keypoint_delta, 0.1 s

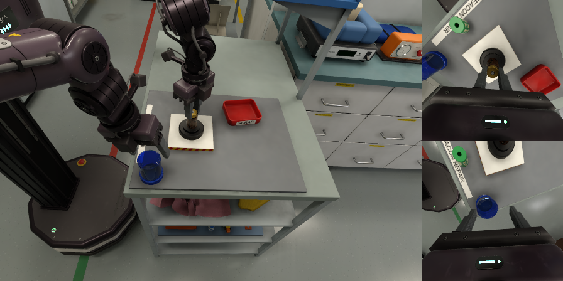R -96 456 310, 25 96 13, 96 -23 -19, 76. L 0 476 472, 0 100 0, 63 0 78, 24. Base. Camera 1436, 9 79 61, 99 -11 0

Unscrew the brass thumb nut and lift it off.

R483503488556483557525480486 L500500500478499497519499502 B500500500
